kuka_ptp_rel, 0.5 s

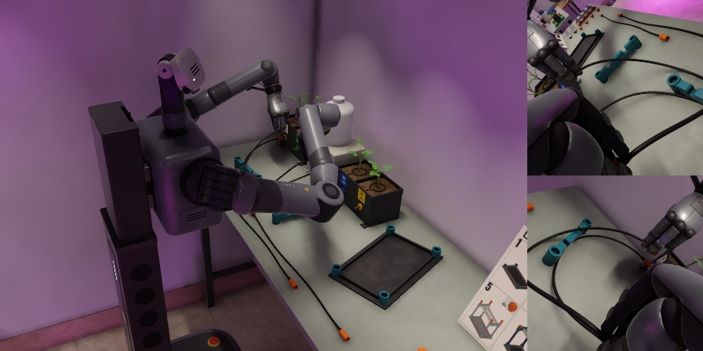R joints 66 24 -49 95 77 -74 -21, 538 130 150, 9 -1 -100, -4 100 -2, 7, tips 17 30 123, 24 53 124, 6 54 125, -13 42 57. L joints 32 63 -5 89 103 -103 -74, 540 371 148, 8 1 -100, 12 99 2, 7, tips 16 -32 124, 24 -55 125, 6 -57 125, -13 -42 57. Torso joints 589. Base. Camera -300 -1311 1060, 36 78 -51, 90 -43 -1

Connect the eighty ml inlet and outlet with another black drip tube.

R: PTP_REL {A1 -0.37, A2 -0.74, A3 -0.44, A4 -2.25, A5 0.79, A6 0.54, A7 -3.33}
R: GRIP(0.0)
L: PTP_REL {A1 0.36, A2 -0.90, A3 -1.03, A4 -1.13, A5 -1.01, A6 0.30, A7 -1.56}
L: GRIP(0.0)
